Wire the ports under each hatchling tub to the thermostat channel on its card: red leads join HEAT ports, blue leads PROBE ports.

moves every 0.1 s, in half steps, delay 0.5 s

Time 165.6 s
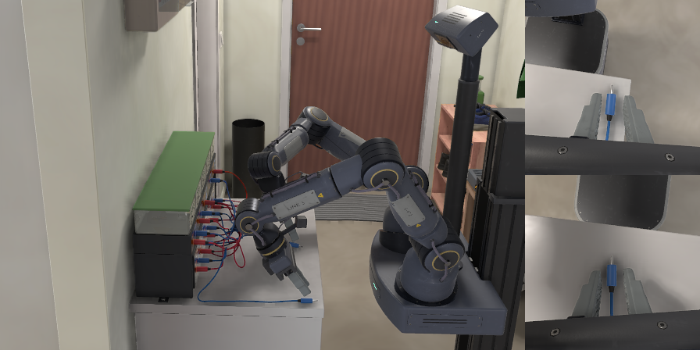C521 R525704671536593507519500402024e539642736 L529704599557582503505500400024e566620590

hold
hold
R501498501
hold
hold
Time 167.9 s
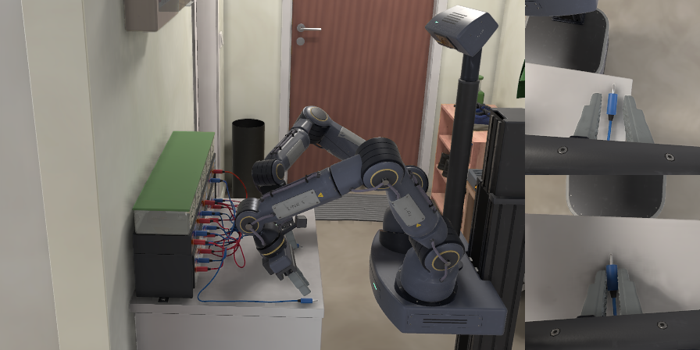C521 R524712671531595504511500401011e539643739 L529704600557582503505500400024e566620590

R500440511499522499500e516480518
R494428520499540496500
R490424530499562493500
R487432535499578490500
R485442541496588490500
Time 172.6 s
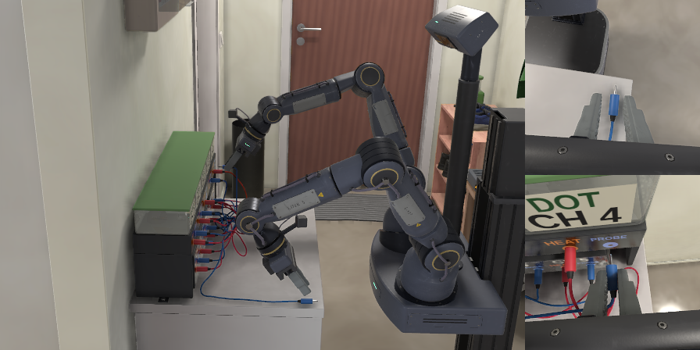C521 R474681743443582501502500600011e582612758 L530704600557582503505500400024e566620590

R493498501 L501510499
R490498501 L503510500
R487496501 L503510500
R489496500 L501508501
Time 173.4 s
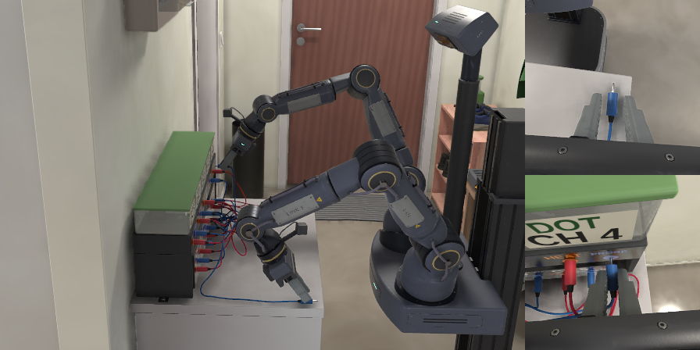C521 R470680743443582501502500600011e578614758 L530708599557582502503501400024e564621590

hold
hold
hold
L500502500499500501476
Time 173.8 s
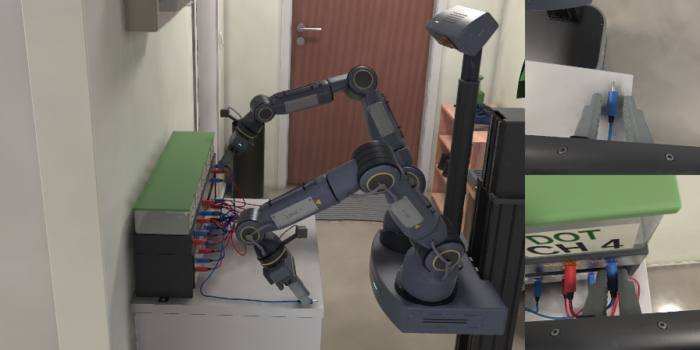C521 R468680743443582501502500600011e576615758 L530711599557582502503501400024e563622589

hold
hold
hold
hold
hold
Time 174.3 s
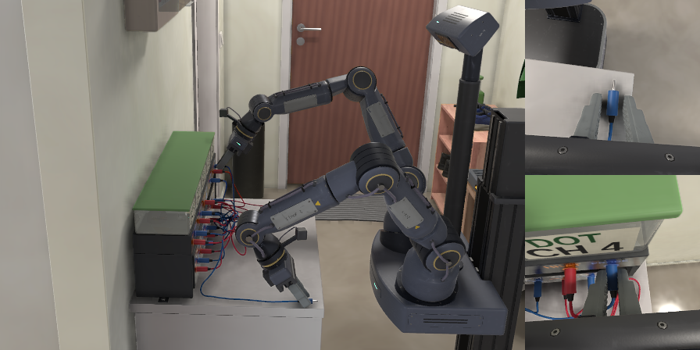C521 R468680743444583501502500600011e575616759 L530711599558582502503500400024e562623589

hold
hold
R497496500
R503496500
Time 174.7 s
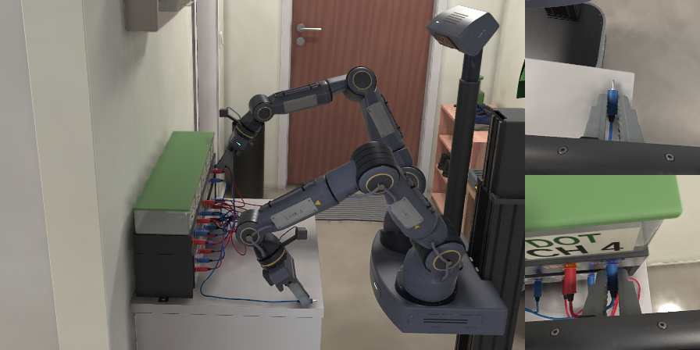C521 R468680743444583501502500600011e575616759 L530711599557582501503500400011e562623590

R506496500
hold
hold
R504496499500500500514
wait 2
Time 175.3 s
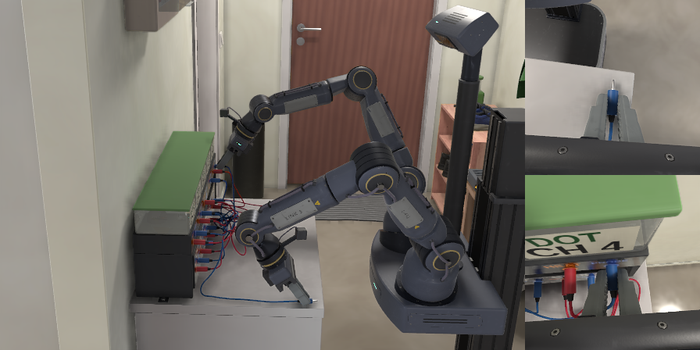C521 R468680743443582501502500600011e576615759 L530711599557582502503500400011e563623590

hold
hold
hold
R503496500 L503498500
R510486499500496500500 L501488501
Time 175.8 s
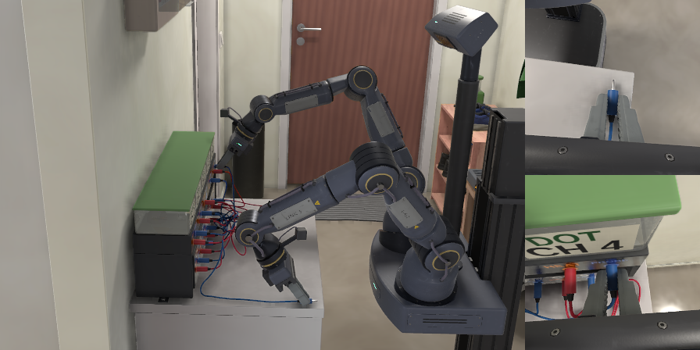C521 R468680743443582501503500600012e576615759 L530711599557582502503500400011e563622590

R520472497500488500500 L501472504500498500500
R537464497500468500500 L500450514500492500500
R549464496500448500500 L497434523501484501500
R558472493500428500500 L495424537500468500500
R564482490500416500500 L490420550500452500500
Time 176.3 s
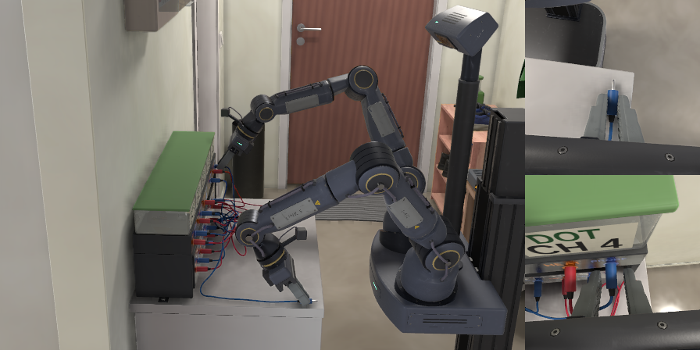C521 R468680743443582501502500600025e577615759 L530711599557582502503500400011e563622590

R565490491499410501500 L488426561501440499500
R566494493499406501500 L485432569501430499500
R568498494500406500500e486540548 L481440574500424500500
R568502494499408499500 L479450575500420500500
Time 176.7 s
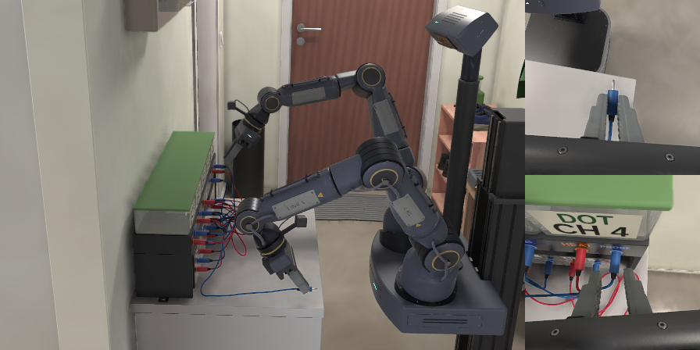C521 R475674742444582489481500598025e584613762 L529702602557582505509500400011e566620590

R569506498499406499500 L475456576501418501500
R566510498500408500500 L472462574501420501500
R568514500500410500500 L471466575500420500500
R571516500501406499500 L466468579501420499500
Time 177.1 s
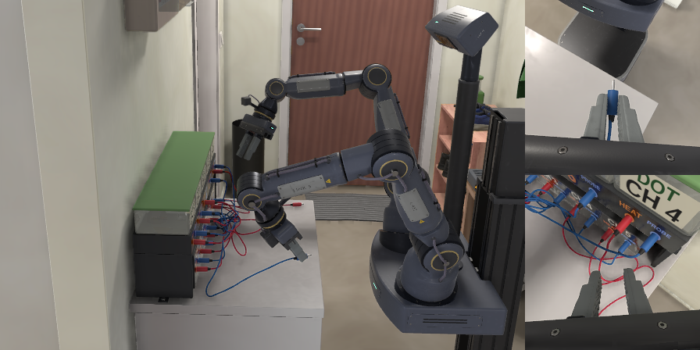C521 R488671741461582458427499568025e589617770 L526687614550582527548500412011e572615592

R569520501501406499500 L464472579501422499500
R565522502501410499500 L461478577500426500500
R565526505499410499500 L458484579500428503500
R562530505500410500500 L457488581500430503500
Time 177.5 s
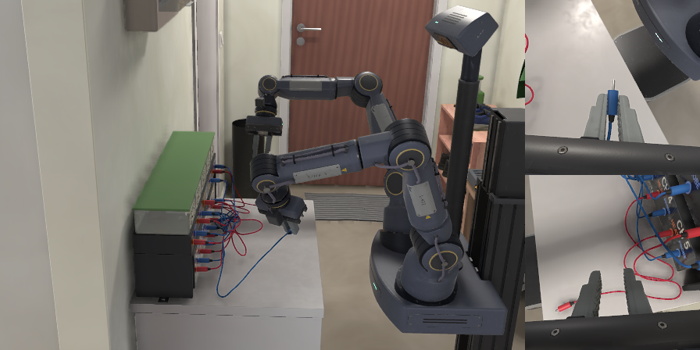C521 R502672741494582443400499509025e583625778 L520677629526582550588500453011e581610594

R559538505500410500500e479500485 L454492581500434500500
R557542505500410500500e486484475 L454496581500436500500
R547554507500410500500e484492482 L451500578500436500500
R535564507500418500500 L452502574500436500500
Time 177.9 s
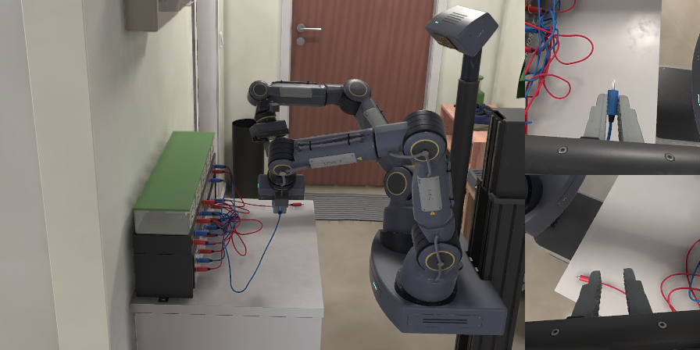C521 R516676741532582452417500445025e575632780 L512672646496582557600499508011e590606597

R517574506500436500500 L448506572500434500500
R499572504500458500500 L444510565499432501500
R490558501500476500500 L438518551499428501500
R489540500 L434526536500426503500
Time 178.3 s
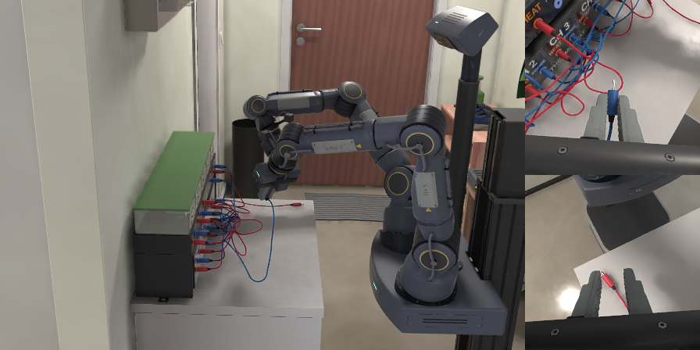C521 R528684743554582482468500405025e571632777 L502670663470582548584500554011e589605602

R494518500 L435528517500438503500
L441526506501452501500
L453520499500472500500
L469514497500488500500
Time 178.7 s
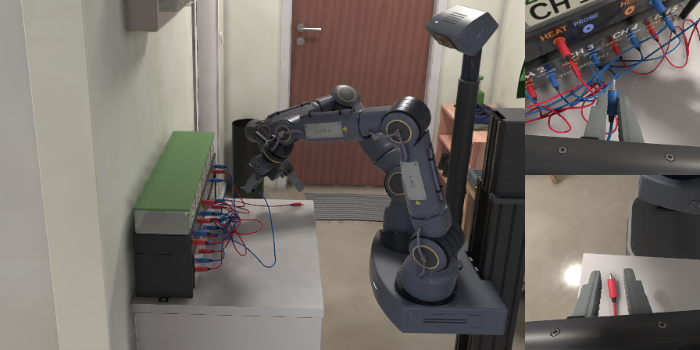C521 R532699744557582509515500401025e566636777 L491671678451583528550500586011e582604618

L484506496500496500500
L497500497
hold
hold
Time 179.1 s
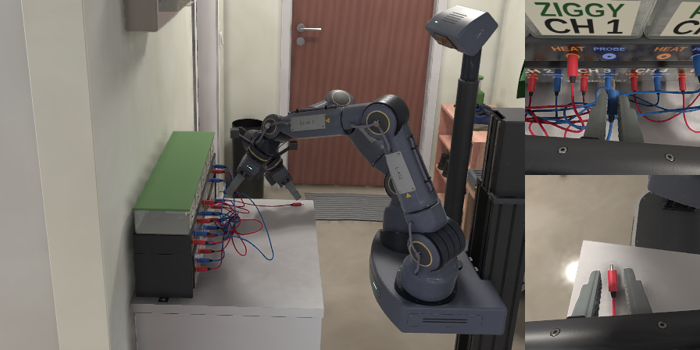C521 R530704744557582511520500402025e563639777 L477677684443582504508500600011e575609641

hold
hold
R501498496
L501498496
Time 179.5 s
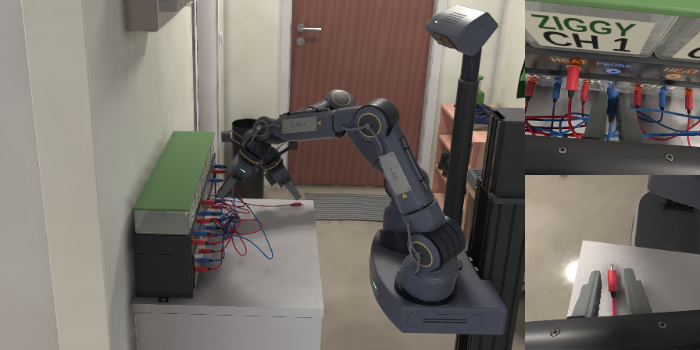C521 R530704744557582511520500402025e563639777 L473679684443582501502500600011e572611644

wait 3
L500500497
L496500499
L493500499
L492498497
